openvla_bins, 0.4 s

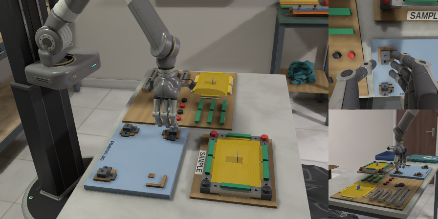R 20 33 1329, 6 89 46, -27 46 -85, 38, tips 0 -31 176, 30 30 178, 0 31 178, -30 29 178. Camera 782, -5 -86 -50

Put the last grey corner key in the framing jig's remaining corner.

118 89 155 125 59 89 67 128 128 128 128 129 128 128 128 128 128 129 128
